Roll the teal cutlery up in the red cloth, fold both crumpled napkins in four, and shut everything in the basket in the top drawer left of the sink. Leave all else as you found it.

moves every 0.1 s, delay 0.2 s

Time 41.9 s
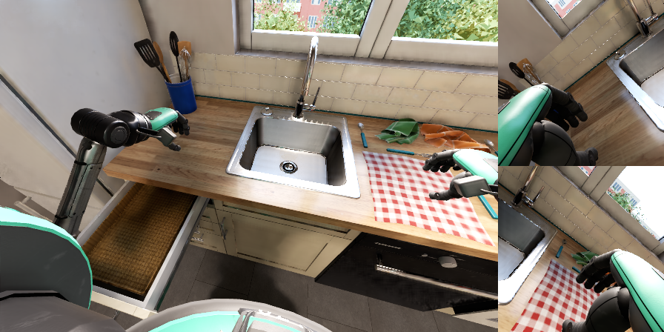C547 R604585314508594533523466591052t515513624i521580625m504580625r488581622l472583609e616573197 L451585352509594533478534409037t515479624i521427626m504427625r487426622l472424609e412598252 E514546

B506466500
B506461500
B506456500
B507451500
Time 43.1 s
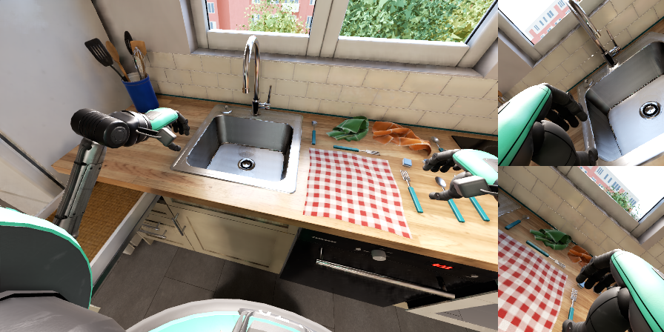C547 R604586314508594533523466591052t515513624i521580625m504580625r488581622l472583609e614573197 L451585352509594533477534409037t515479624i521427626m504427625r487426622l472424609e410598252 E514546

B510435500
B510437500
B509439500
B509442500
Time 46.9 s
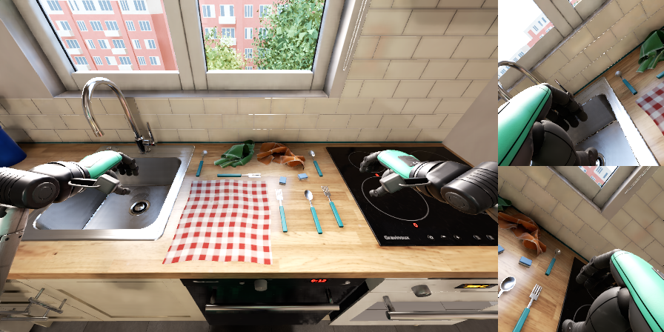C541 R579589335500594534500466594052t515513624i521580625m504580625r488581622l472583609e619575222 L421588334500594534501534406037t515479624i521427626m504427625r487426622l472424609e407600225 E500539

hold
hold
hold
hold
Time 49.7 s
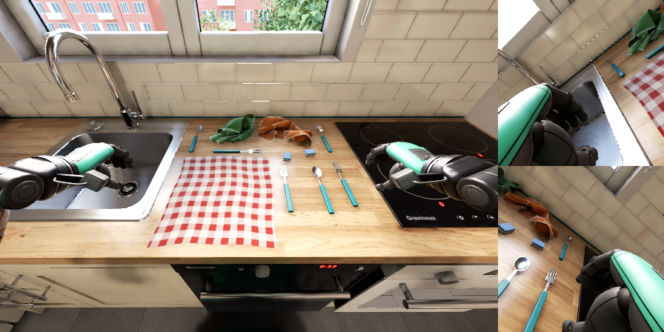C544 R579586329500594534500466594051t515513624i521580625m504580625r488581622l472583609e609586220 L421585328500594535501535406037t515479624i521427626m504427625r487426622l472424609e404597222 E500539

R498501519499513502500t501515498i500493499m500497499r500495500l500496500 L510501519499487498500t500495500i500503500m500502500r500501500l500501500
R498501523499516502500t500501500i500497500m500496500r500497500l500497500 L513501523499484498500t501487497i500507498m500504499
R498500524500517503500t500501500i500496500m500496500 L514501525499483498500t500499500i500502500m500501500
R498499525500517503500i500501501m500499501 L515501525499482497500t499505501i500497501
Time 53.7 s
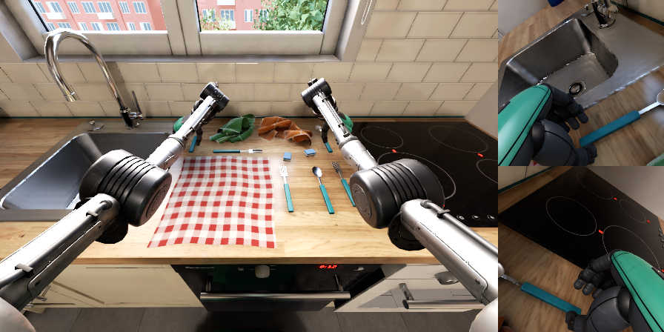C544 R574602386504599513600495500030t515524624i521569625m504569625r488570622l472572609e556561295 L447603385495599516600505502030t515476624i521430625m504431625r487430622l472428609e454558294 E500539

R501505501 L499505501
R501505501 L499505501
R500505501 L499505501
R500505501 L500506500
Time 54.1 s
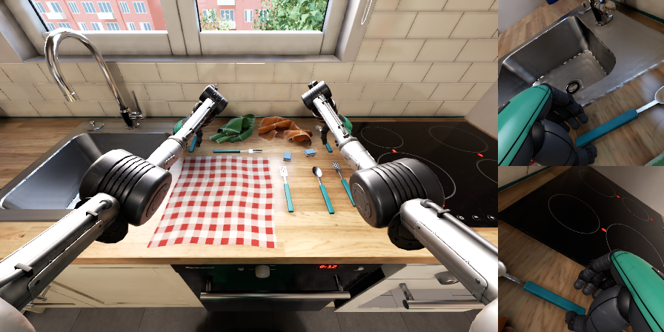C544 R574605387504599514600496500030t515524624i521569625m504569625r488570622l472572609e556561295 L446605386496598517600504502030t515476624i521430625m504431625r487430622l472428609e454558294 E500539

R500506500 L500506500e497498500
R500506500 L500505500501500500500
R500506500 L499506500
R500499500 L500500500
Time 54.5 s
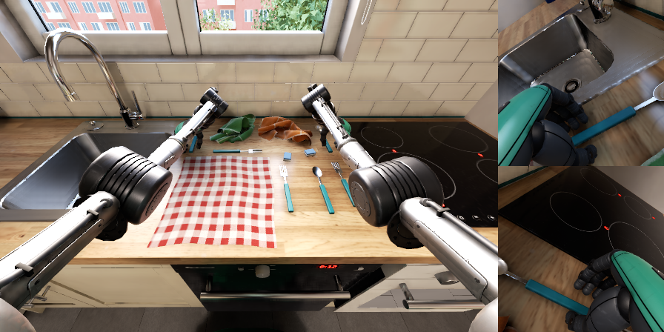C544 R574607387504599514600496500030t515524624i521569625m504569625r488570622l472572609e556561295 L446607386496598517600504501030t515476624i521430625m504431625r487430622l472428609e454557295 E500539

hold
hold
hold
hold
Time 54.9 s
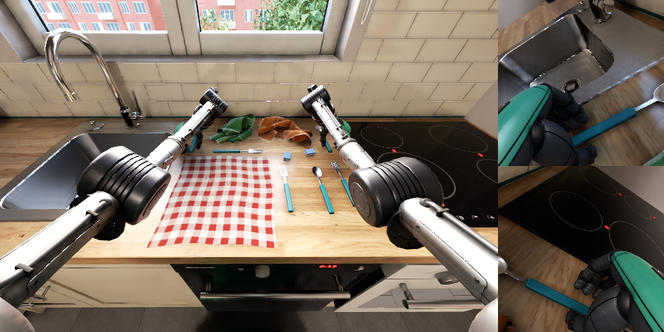C544 R574607387504599514600496500030t515524624i521569625m504569625r488570622l472572609e556561295 L446607386496598518600504502030t515476624i521430625m504431625r487430622l472428609e453557295 E500539

hold
R500499500t500502500i500499500m500498500r500497500l500497500 Lt500497500i500502500m500502500r500502500l500502500
Rt500504500i500496500m500495500r500495500l500495500 Lt500495500i500504500m500504500r500505500l500505500
Rt500504500r500495500l500495500 Lt500495500i500504500m500505500r500505500l500505500
Rt500504500i500496500m500495500r500495500l500495500 Lt500495500i500504500m500505500r500505500l500505500
Rt500504500i500496500m500495500r500495500l501495500 Lt500495500i500504500m500505500r500505500l500506500
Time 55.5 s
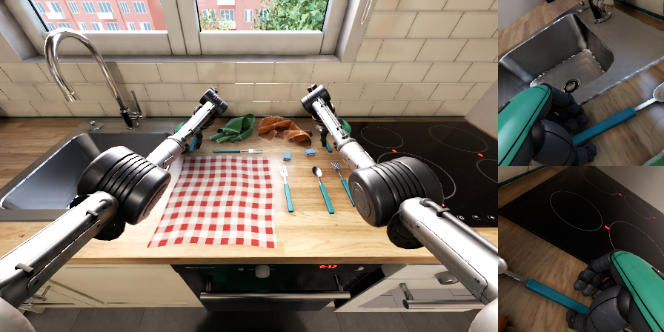C544 R574607387504599514600496500024t515527624i521567625m504566625r488566622l472568609e556561295 L446607386496598518600504502024t515473625i521433625m504434625r487433622l472431609e453557295 E500539

Rt500504500i500496500m500495500r500495500l501495500 Li500504500m500505500r500505500l500506500
Rt500504500i500496500m500495500r500494500l500495500 Lt500495500i500504500m500505500r500505500l500506500
Rt500504500i500496500m500495500r500494500l500495500 Lt500495500i500505500m500505500r500505500l500506500
Rt500504500i500496500m500495500r500494500l500495500 Lt499500500i500505500m501500500r500505500l500506500
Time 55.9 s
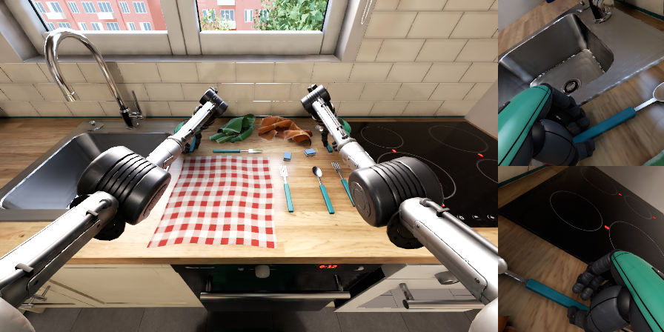C544 R574607387504599514600496500014t515532624i521562625m504560625r488560622l473562609e556561295 L446607386496598518600504502014t515468625i521438625m504440625r487440622l472438609e453557295 E500539

Rt500504500i500496500m500495500r500494500l500495500 L500501500t500498499i500501500m500501500r500504500l500503500
Rt500504500i500496500m500495500l500495500 Lt500490497i500503499m500502499
Rt500504500i500496500m500496500 Lt501482494i499505498m500504499
Rt500504500i500496500m500497500 Lt502477492i499509497m501505498r500503499
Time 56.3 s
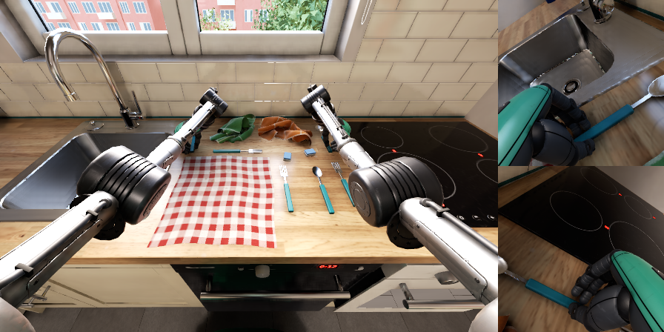C544 R574607387504599514600496500004t515536624i521557625m504554625r488553622l472556609e556561295 L446607386496598518600504502011t515467625i521441626m504441625r487444622l472444609e453557295 E500539

Rt500499500i500495500 Lt501480492i499510496m501506497
R500501500t500504499i500499500r500497500l500498500 Li500511496m500507497r501504498
Rt501512496i500497498m500497498r500496500l500497500
Rt502519493i499494496m500495497 L500500500t500481493
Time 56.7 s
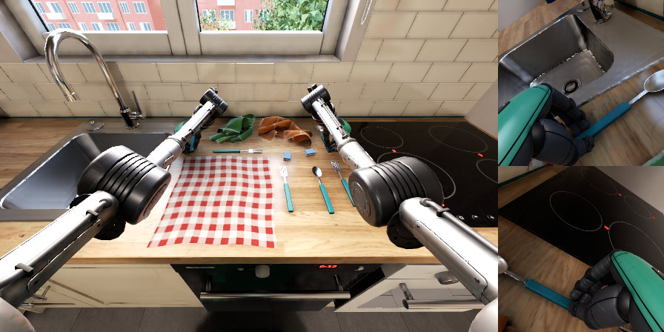C544 R574607387504599514600496500000t515537625i521552625m504551626r488551622l472553609e556561295 L446607386496598518600504502008t516464624i520440625m504442625r487445622l472444609e453557295 E500539

Rt502521492i499493497r501496498
L500501500
R500500500
Rt501519492
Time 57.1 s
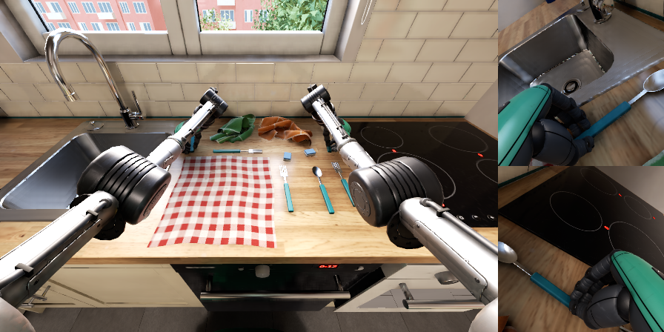C544 R574607387504599514600496500000t516540624i520550624m503553626r487549622l472550609e556561295 L446607386496598518600504502008t516464624i521441625m503442625r488445622l472444609e453557295 E500539

Ri500494497 L500500500
hold
hold
L500501500
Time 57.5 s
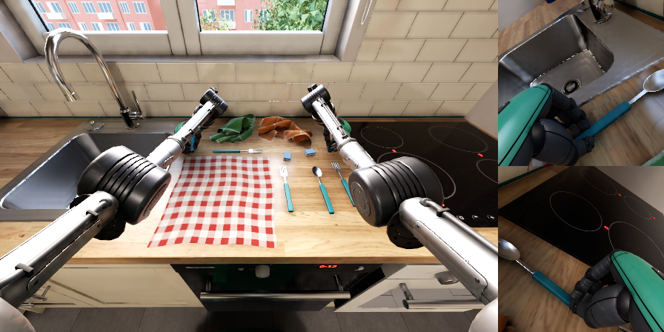C544 R574607387504599514600496500000t516541624i520551624m503554627r488546621l472550609e556561295 L446607386496598518600504502008t516464624i521441625m503442625r488445622l472444609e453557295 E500539

hold
hold
hold
R500500500 L500500500
hold
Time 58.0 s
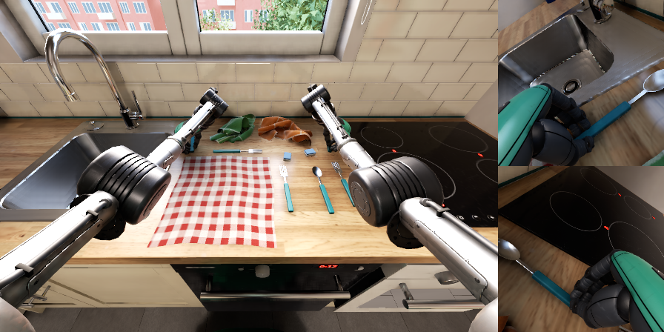C544 R574607387504599514600496500000t516542624i521551624m503555627r488546621l472550609e556561295 L446607386496598518600504502008t516464624i521441625m503442625r488445622l472444609e453557295 E500539

hold
hold
R500500498
R500500496 L500501500
R500500493
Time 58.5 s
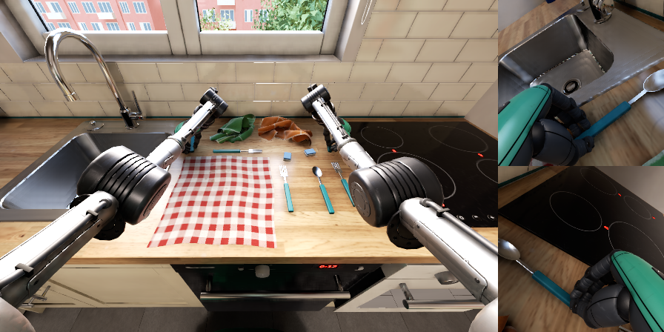C544 R574607387504599514600496500000t516542624i521551624m503555627r488546621l472550609e556561295 L446607386496598518600504502008t516464624i521441625m503442625r488445622l472444609e453557295 E500539

R500501489 Lt499481493r500502499
R500501487
R500501486
R500501486
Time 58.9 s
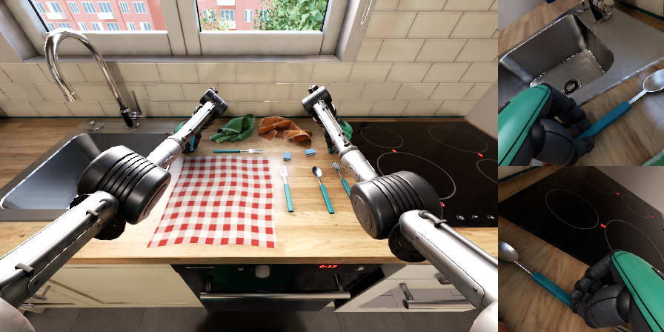C544 R574607384504599514600496500000t516542624i521551624m503555627r488546621l472550609e558566293 L446607386496598518600504502008t516464624i521441625m503442625r487445622l472444609e453557295 E500539

R500501487
R499501490
R500501494
R500501497
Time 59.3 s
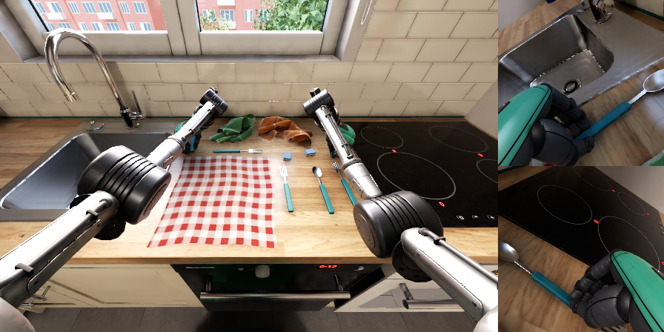C544 R574607378504599514600496500000t516542624i521551624m503555627r488546621l472550609e560574289 L446607386496598518600504502008t516464624i521441625m503442625r487445622l472444609e453557295 E500539

hold
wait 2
Rt501514494i500496498m501493496r499502500l500502500
Rt500502498i500504500m501503499r499511501l497509501 Lt498481493i499511496
Rt499488500i500514501m500511498r499516501l499516501
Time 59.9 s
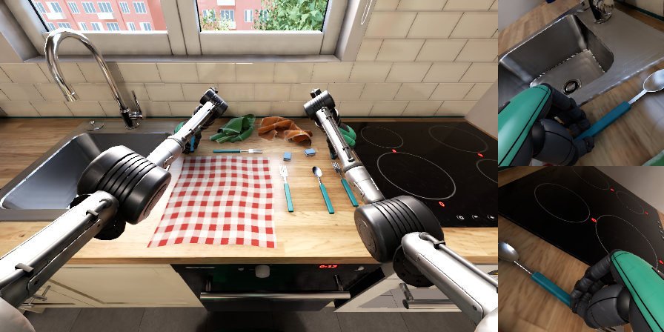C544 R574607377504599514600496500000t516542624i521551624m503555627r488546620l472550609e561576287 L446607386496598518600504502008t516464624i521441625m503442625r487445622l472444609e453557295 E500539

Rt499483501i500515501m500510499r500517501l501517500
Ri500513502m500511500
Ri500506501r500508500l501507499
Ri500502500m501503500
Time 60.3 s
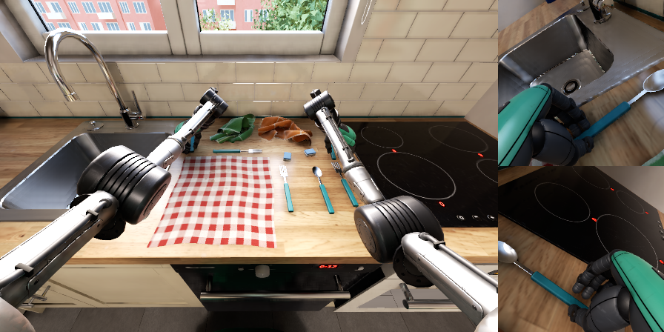C544 R574607377504599514600496500020t515530624i521565625m503565625r487563622l472567610e561576287 L446607386496598518600504502008t516464624i520441625m503442625r487445622l472444609e453557295 E500539

hold
hold
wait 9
L500498499
L500496499t497482493r501503499
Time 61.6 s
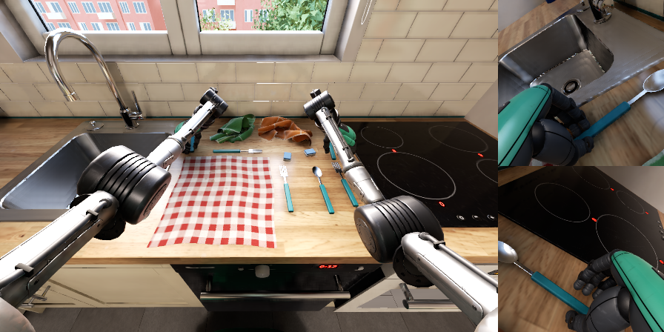C544 R574607377504599514600496500028t515525624i521569625m504569626r487569621l472572609e561576287 L446607386496598518600504502008t516464624i520441625m503442625r487445622l472444609e453557295 E500539

L499491498
L500487497e489503499
L500486492500503500500t503485495i500504499m501506498l500501500
L501485488500506500500i500503499m501503499
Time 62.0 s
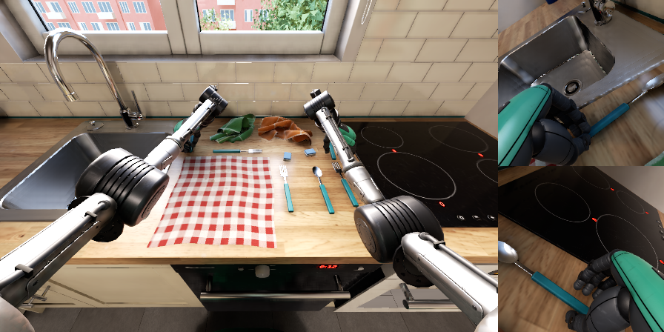C544 R574607377504599514600496500028t515525624i521569625m504569626r487569621l472572609e561576287 L446605386496598518600504502000t513458622i520447623m503442626r488446621l472444609e452558294 E500539

L501487481499511499500
L502489481499511499500t502505503i500500502m500503501r499501501l500502500
L500495488500507500500t501504503
L500498496500502500500t501502503i500502501m500504501
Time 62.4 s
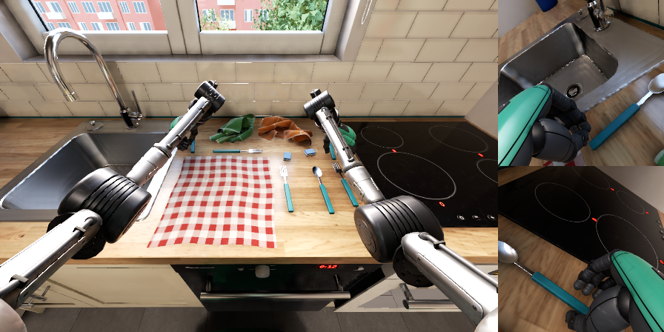C544 R574607377504599514600496500028t515525624i521569625m504569626r487569621l472572609e561576287 L447599381498598518600504493000t514454621i521446624m504446624r488448621l472445609e443566292 E500539

Lt501499500i500502499m500501499r500501500
Lt502490496i500507497m500504498
R500499500 Lt502484493i500510496m500505497
R500497502500501501500 Lt501494498i500505499m500503499
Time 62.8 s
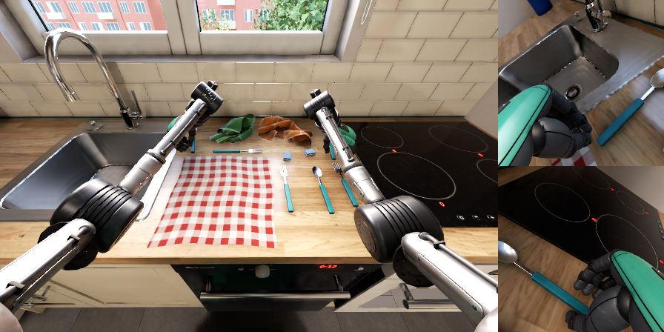C544 R574607377504599514600496500028t515525624i521569625m504569626r487569621l472572609e561576287 L447598378499598518599504487000t514457624i521446625m504448625r487449622l472447609e439570290 E500539

R501493505500503501500 Lt501498500i500503500m500502500
R502489509500505502500
R503486511500506502500 Lt501497499i499503499
R503484513501506503500 Lm500501499
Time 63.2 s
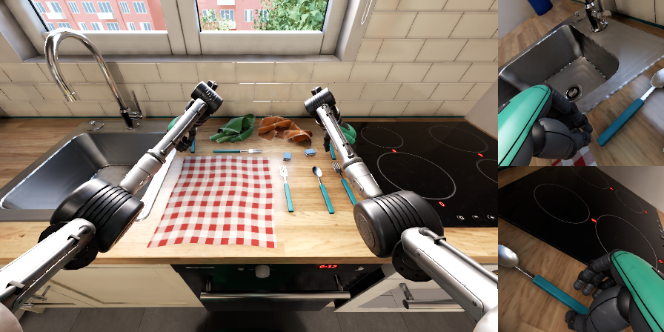C544 R575605379503599514600497497028t515525624i521569625m504569626r487569621l472572609e560574289 L447598378499598518599503488000t514457624i522447626m504449625r487449621l472447609e439570290 E500539

R503485512501506503500
R503488509500505502500 Lt501496499i500503499
R501493505500503501500
R500496502
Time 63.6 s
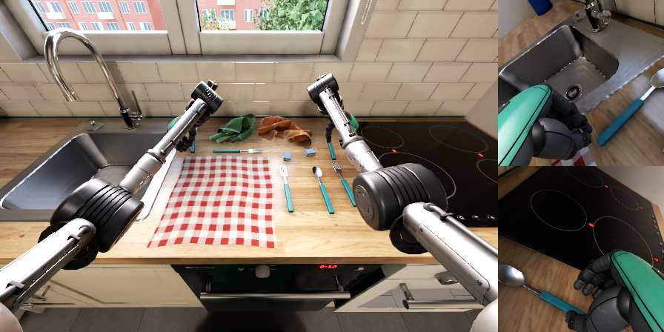C544 R576600383500599514599501489028t515525624i521569625m504569626r487569621l472572609e558563294 L447598378499598518599503488000t514457624i521448626m504450625r487449621l472447609e439570290 E500539

hold
hold
hold
Rt500499500i500501500
Rt500494501i499508502m500495497r500498499
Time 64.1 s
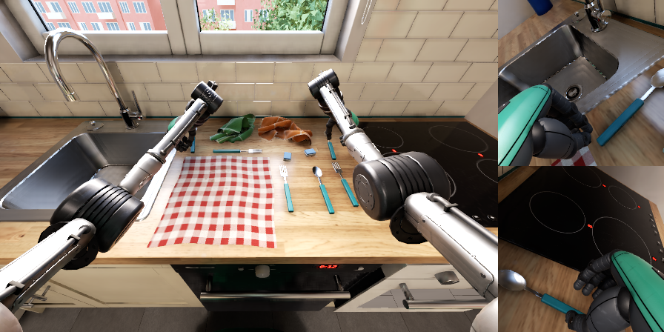C544 R576598384500599514599502487028t515525624i521569625m504569626r487569621l472572609e557558296 L447598378499598518599503488000t514457624i521448626m504450625r487449621l472447609e439570290 E500539

Rt500482502i498520502m501482483r501484490l502491498
Rt500473501i495527500m501477466r502474473l505477487
Rt500473498i495525497m501481460r503475455l507467465
Rt500479496i496517496m501493471r502489460l505477458
Rt500489497m501500485r501497477l501492467
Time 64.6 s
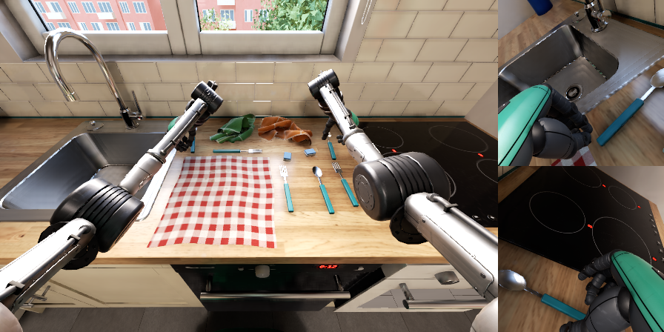C544 R576598384500599514599502487051t515503626i518593627m505547599r489546602l476554601e557558296 L447598378499598518599503488000t514457624i521448626m504450625r487449621l472447609e439570290 E500539

Rm501500493r500500493l500500487
Rt500498500m500500496r500500498l500502495
Ri500501500r500500498
Rr500500498l500501498 Li500502499
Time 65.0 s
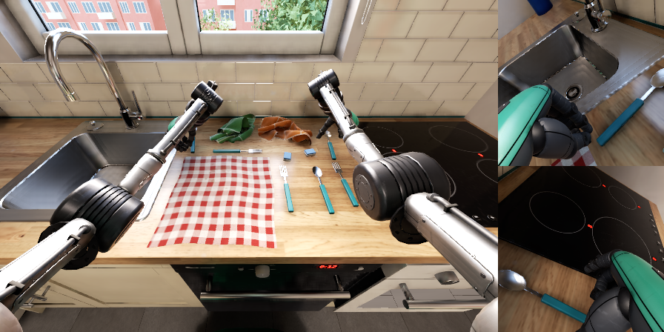C544 R576598384500599514599502487071t515488623i515605624m506544576r490540570l479538562e557558296 L447598378499598518599503488000t514457624i521448626m504450625r487449621l472447609e439570290 E500539

Rr500500498
Rr500500498
Lt501497499i500502500
Lt500506501i500491502m501504496r500501499
Lt500521503i499474503m502512481r502511488l503505497
Lt498538502i497462501m502512462r504517468l509516481
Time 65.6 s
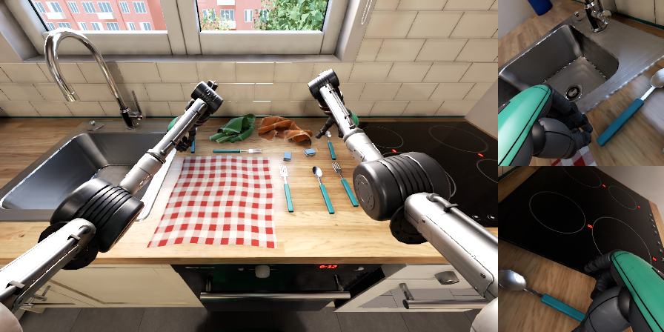C544 R576598384500599514599502487072t515488623i515606624m506544575r490540566l479539560e557558296 L447598378499598518599503488000t515457624i522447626m504449625r487449621l472447609e439570290 E500539

Lt501542499i496463498m502504460r503510453l509517462
Lt501533497i495472495m501495471r500499463l503506459
Lt501519497i496485496r499495481l498497473
Lt500510497r499498495l498496488
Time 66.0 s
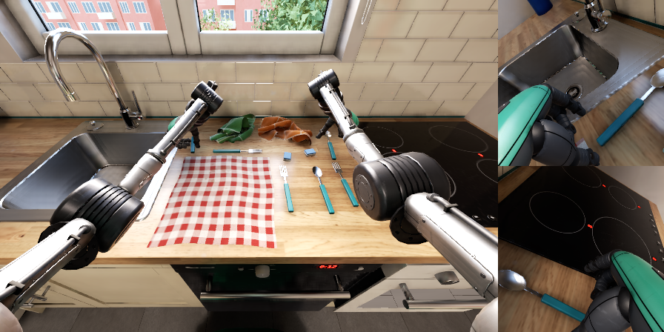C544 R576598384500599514599502487072t515488623i515606624m506544575r490540566l479539560e557558296 L447598378499598518599503488040t514491627i519410628m506462588r492466588l481463589e439570290 E500539

Li499498499r500500498
Rt500504501i500491502 Lt500495500i499504501r500499497l500500498
Rt500509502i500485502 Lt500489501i500510501
Rt500511501i500484497 Lt500486500i500512500
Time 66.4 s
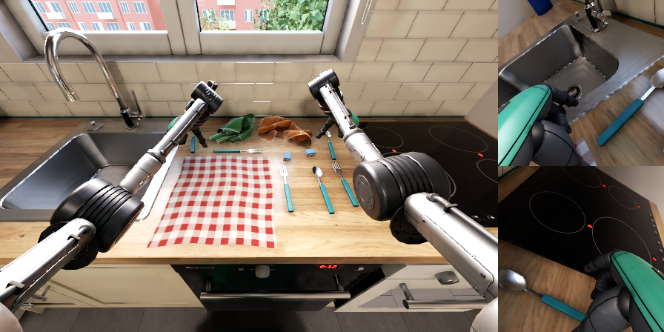C544 R576598384500599514599502487072t515488623i515606624m506544575r490540566l479539560e557558296 L447598378499598518599503488070t515511623i515395624m507457575r490461569l479461561e439570290 E500539

Rt500512500i500488493 Lt500487494i500509499
Rt500510496i500489485 Lt500487486i500510490
Rt500510490i501489486 Lt501489484i501512482
Rt501512483i502490490 Lt501491488i501510484
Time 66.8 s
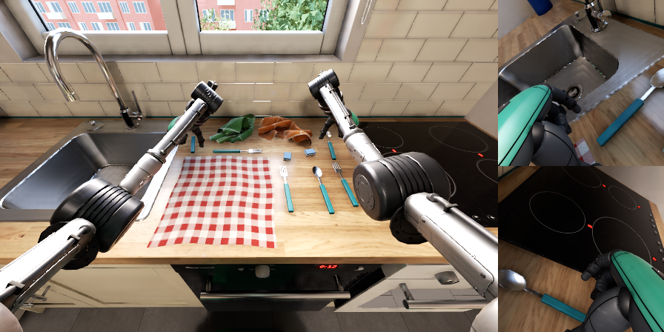C544 R576598384500599514599502487050t515500625i515587622m506544575r490540566l479539560e557558296 L447598378499598518599503488047t515496623i515409625m507457575r491460566l479461560e439570290 E500539

Rt501510486i502490497 Lt501488495i501509492
Rt501511491i501494499 Lt501490498i501511498
Rt501510497i501495500 Lt500496500i500505500
Rt500506500i500498500 Li501505500
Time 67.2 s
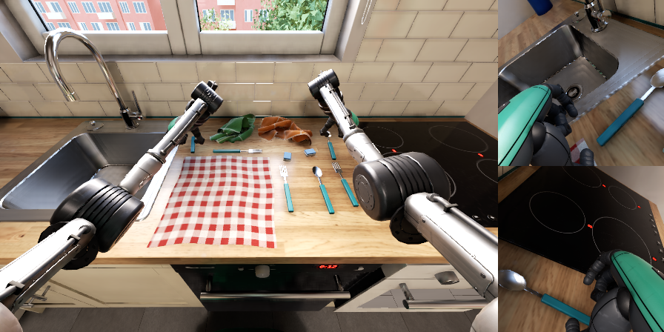C544 R576598384500599514599502487028t516515609i517573608m506544575r490540566l479539560e557558296 L447598378499598518599503488026t516482607i516424608m507457575r491460566l479461560e439570290 E500539

Rt499500500i500495499m500500499r500501499l500500499 Lt500501500
Rt500498500i500499500m501500500r500501500
Rt501503499m501500500 Lt501496500
Rt501504500m500500501 Lt500498499i500502499m500500499l500500499
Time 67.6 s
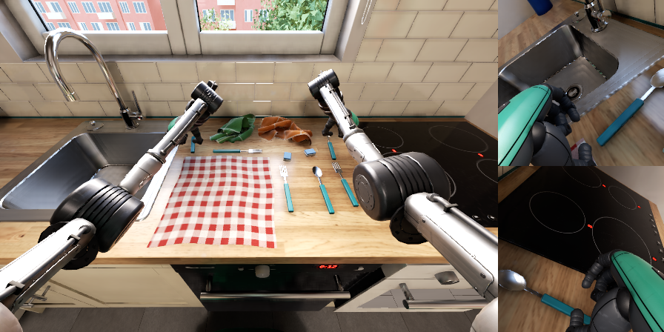C544 R576598384500599514599502487017t516523607i517568608m506544574r490540566l479539560e557558296 L447598378499598518599503488018t517477607i517432608m507457575r491460566l479461560e439570290 E500539

Ri500499500m499500500l500500501 Lt500500499i500501500
Rt500503499i500495498m499500499r500500499l501500500 Lt500500499i500501500
Rt500501500i500499500m500500499r500499500 Lt500496499i500504499m500500498r500499498l500500499
Ri500501500m500500501 Lt500498500i500499500m499500500r500499500l501500500
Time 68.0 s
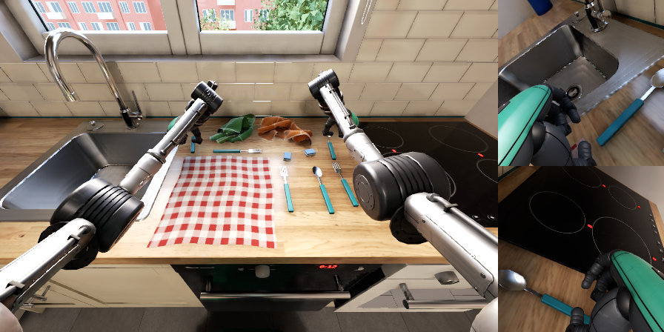C544 R576598384500599514599502487015t517525607i517567608m506544574r490541566l478539559e557558296 L447598378499598518599503488015t517475606i518433607m507457574r491460566l479461559e439570290 E500539

Rm500500501 Lt500500501l500500501
Lt500501501
hold
hold
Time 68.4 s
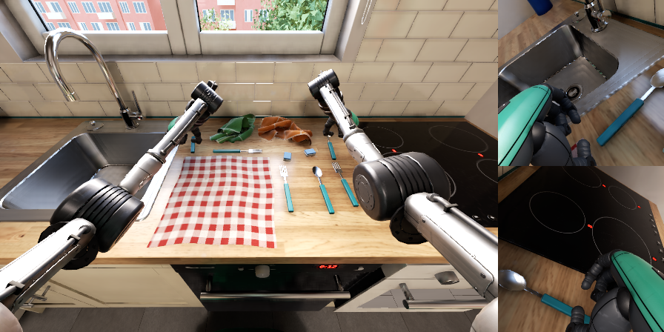C544 R576598384500599514599502487013t517527606i518566607m506543574r490540566l479539559e557558296 L447598378499598518599503488013t517473606i518434607m506457574r491459566l479461559e439570290 E500539

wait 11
R501502501
R501506502502500500500
R501511504503500500500
R501516505504500500500
R500518505504500500500
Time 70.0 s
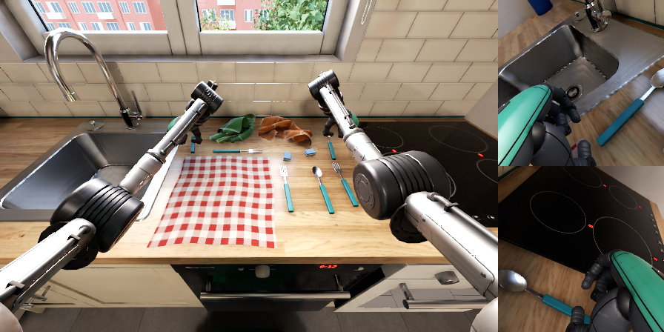C544 R576599385500599515599502487013t517527607i517567607m506543574r490540566l479539559e557558296 L447598378499598518599503488014t517474606i518433607m506457574r491459566l478461560e439570290 E500539

R500518503503500500500
R500514502502500500500
R500509501
R500504500
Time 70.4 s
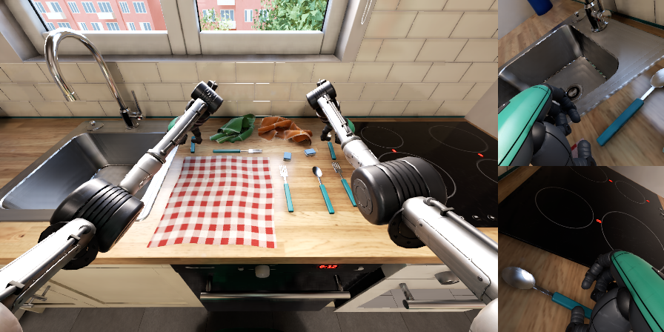C544 R576607387500598520599503487013t517527607i517567607m506543574r490540566l479539559e557560295 L447598378499598518599503488014t517474606i518433607m506457574r491459566l478461560e439570290 E500539

hold
hold
hold
hold
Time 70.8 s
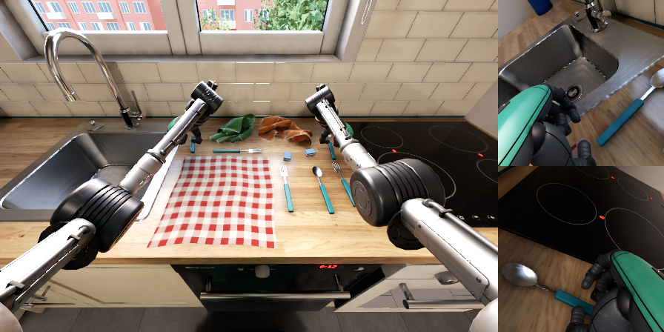C544 R576609387500598520599503487013t517527607i517567607m506543574r490540566l479539559e556561295 L447598378499598518599503488014t517474606i518433607m506457574r491459566l478461560e439570290 E500539

R500500500
R500501500
R500502500
R500503500
R500504500
R500504500
R500505499
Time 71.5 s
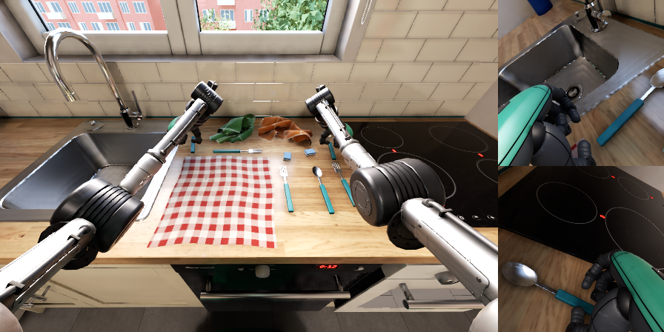C544 R576610387500598520599503487013t517527607i517567607m506543574r490540566l479539559e556561295 L447598378499598518599503488014t517474606i518433607m506457574r491459566l478461560e439570290 E500539

R499505499
R500504499
R500502500
R500502500
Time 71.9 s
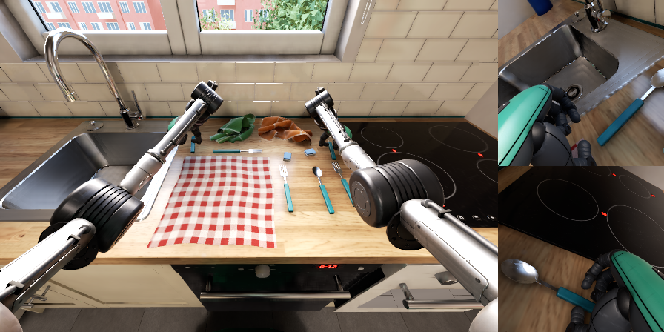C544 R576612387500598521599503487013t517527607i517567607m506543574r490540566l479539559e556561295 L447598378499598518599503488014t517474606i518433607m506457574r491459566l478461560e439570290 E500539

hold
R500499500501500500500
R500499500
hold
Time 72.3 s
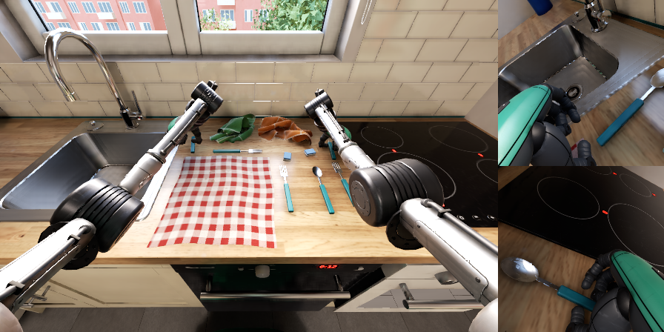C544 R576613387500598520599503487013t517527607i517567607m506543574r490540566l479539559e556561295 L447598378499598518599503488014t517474606i518433607m506457574r491459566l478461560e439570290 E500539

hold
Rt500505500i500496501
hold
Ri500495500
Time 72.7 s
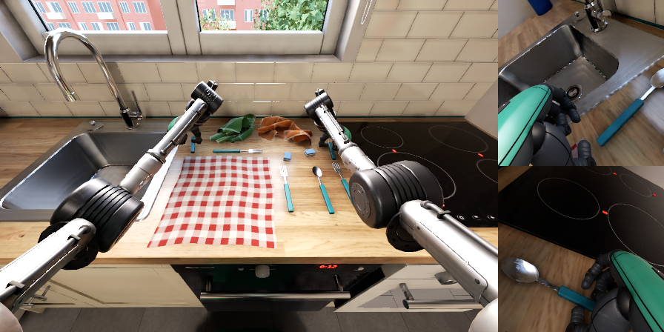C544 R576613387500598521599503487013t517527607i517567607m506543574r490540566l479539559e556562294 L447598378499598518599503488014t517474606i518433607m506457574r491459566l478461560e439570290 E500539

Ri501494500
Rt501502500i501494500
Ri501495500
Rt500503500i500494500
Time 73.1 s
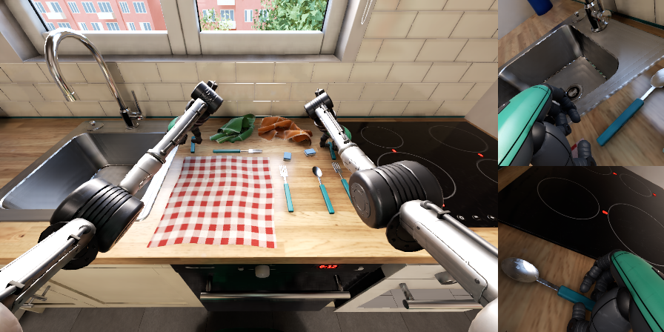C544 R576613387500598521599503487005t517532607i518560608m506543574r490540566l479539559e556562294 L447598378499598518599503488014t517474606i518433607m506457574r491459566l478461560e439570290 E500539

Rt500500499i500498499
Rt500502498i501497497m500500498r500501498l500500499
R500501500i501497497m500500497r500500497l500500497
Rt500504498i501495498m500500497
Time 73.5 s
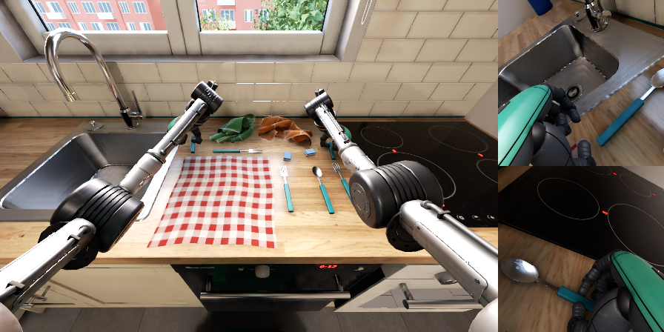C544 R576613387500598521599503487003t518532607i518557609m506543574r490540566l479539559e556562295 L447598378499598518599503488014t517474606i518433607m506457574r491459566l478461560e439570290 E500539

Rm500500497r500500497l500500497
R500501500m500500497r500500497
Rm500500497r500500497l500501498
hold
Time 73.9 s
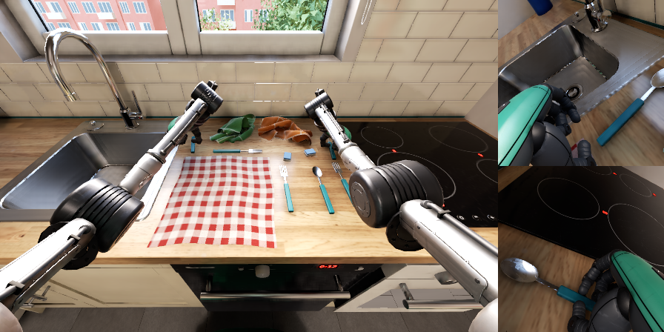C544 R576613387500598521599503487002t518533606i519558609m506543570r491540562l479539556e556562295 L447598378499598518599503488014t517474606i518433607m506457574r491459566l478461560e439570290 E500539

Rm500500497r500501498l500501498
hold
R500501499
Rm500501498r499501498l500501499
hold
